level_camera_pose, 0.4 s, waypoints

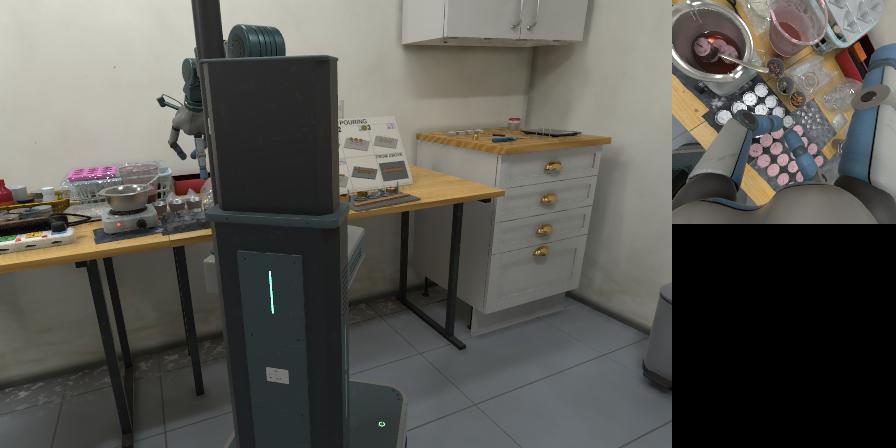R -443 186 1277, -34 87 37, 79 5 61, 10, tips 0 -15 158, 124 0 138, 0 14 157, -124 0 138. Base. Camera 391, -1 31 95, 100 2 0
R389547569466587537579505561010t500500500i500500500m500500500r500500500 B500500500

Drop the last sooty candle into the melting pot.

R423547584483588545598509520010t500501500m500499500
